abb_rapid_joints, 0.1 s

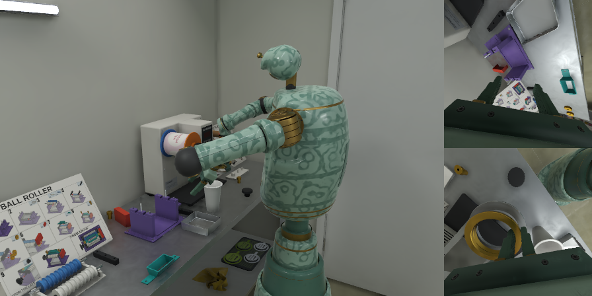R joints 80 62 -94 124 103 -96 47, 372 -265 952, 1 -1 -100, -72 70 -1, 14. L joints 80 37 -103 136 64 -113 -5, 408 119 988, 64 -1 -77, -43 83 -36, 66. Torso joints 384. Base. Camera -44 1329 1520, 25 -93 -28, -97 -26 -1
T_ROB_R: MoveAbsJ [79.7,61.9,-93.5,123.6,102.7,-95.8,46.8], vmax, fine, tool0;
T_ROB_R: g_MoveTo 13.7;
T_ROB_L: MoveAbsJ [80.1,36.6,-102.9,136.0,64.4,-113.4,-5.5], vmax, fine, tool0;
T_ROB_L: g_MoveTo 66.0;
Set_torso [384.4];
Set_base [0.0,0.0,0.0];

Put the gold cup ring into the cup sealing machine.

T_ROB_R: MoveAbsJ [79.1,61.8,-93.7,123.7,101.6,-95.3,46.9], vmax, fine, tool0;
T_ROB_R: g_MoveTo 0.0;
Set_base [0.0,0.1,0.0];
